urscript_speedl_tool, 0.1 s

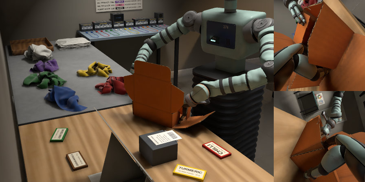R 57 636 1492, -6 84 -54, 65 -38 -66, 73, tips 13 -1 105, 18 87 105, 4 82 105. L 177 669 1305, -27 94 -22, 75 6 -66, 0, tips 15 -25 104, 17 -35 103, 4 -34 102. Base. Camera 686, -1 37 93, 100 2 0

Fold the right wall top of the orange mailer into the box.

speedl(in_tool([-0.030, 0.010, 0.013, 0.00, 0.00, 0.00]), a=5) # right
rq_move(31) # right
set_thumb([0.001, 0.036, 0.003]) # right
set_index([0.000, 0.000, 0.000]) # right
set_middle([0.000, 0.000, 0.000]) # right
speedl(in_tool([0.000, 0.000, 0.000, 0.00, 0.00, 0.00]), a=5) # left
rq_move(255) # left
set_thumb([0.000, 0.000, 0.000]) # left
set_index([0.000, 0.000, 0.000]) # left
set_middle([0.000, 0.000, 0.000]) # left
set_base([0.000, 0.000, 0.00])
